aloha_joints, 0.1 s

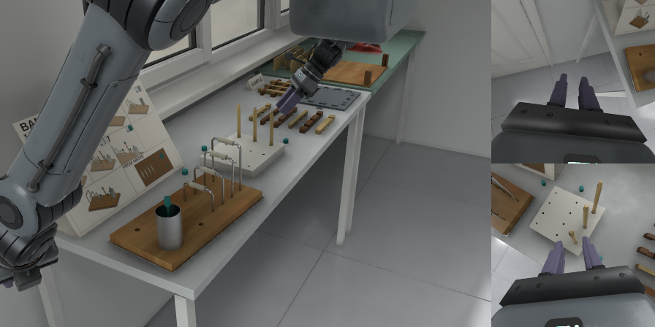R joints 0 89 -68 121 10 -9 -126, 292 -344 952, 51 37 -78, 59 -81 0, 36. L joints 63 98 -119 94 2 18 -113, 341 575 977, 58 -27 -77, -42 -91 0, 25. Torso joints 598. Base. Camera -256 928 1483, 42 -78 -46, -88 -47 0
[1.103, 1.704, -2.081, 1.649, 0.037, 0.312, -1.978, 0.27, 0.006, 1.561, -1.190, 2.115, 0.177, -0.160, -2.194, 0.38, 0.598, 0.000, 0.000, 0.000]

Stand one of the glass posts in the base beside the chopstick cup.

[1.104, 1.705, -2.080, 1.649, 0.035, 0.314, -1.979, 0.27, 0.010, 1.543, -1.186, 2.104, 0.168, -0.165, -2.196, 0.38, 0.598, 0.000, 0.000, 0.000]
